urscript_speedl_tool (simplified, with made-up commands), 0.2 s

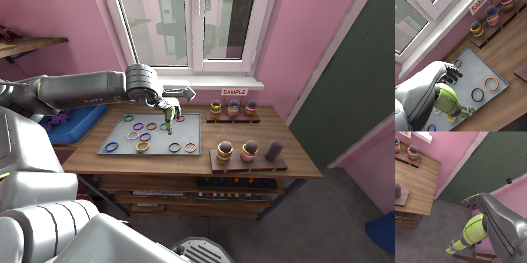R 521 156 163, 0 100 0, 39 0 92, 96, tips 15 -12 123, 21 106 124, 4 106 125, -13 107 122, -28 104 102. L -92 319 386, 0 100 -1, -16 -1 -99, 74, tips 15 -2 125, 22 -92 125, 4 -91 125, -12 -92 122, -27 -91 108. Base. Head 23 43. Camera 511, 0 68 73, 100 0 0

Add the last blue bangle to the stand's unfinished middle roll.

right: speedl(in_tool([0.002, -0.002, -0.001, 0.00, 0.00, 0.00]), a=5)
right: rq_move(0)
right: set_thumb([0.000, 0.000, 0.000])
right: set_index([0.000, 0.000, 0.000])
right: set_middle([0.000, 0.000, 0.000])
right: set_ring([0.000, 0.000, 0.000])
right: set_little([0.000, 0.000, 0.000])
left: speedl(in_tool([-0.235, 0.012, 0.053, 0.00, 0.01, 0.49]), a=5)
left: rq_move(57)
left: set_thumb([0.000, 0.000, 0.000])
left: set_index([0.000, 0.000, 0.000])
left: set_middle([0.000, 0.000, 0.000])
left: set_ring([0.000, 0.000, 0.000])
left: set_little([0.000, 0.000, 0.000])
set_base([0.000, 0.000, 0.00])
set_head([0.00, 0.00])
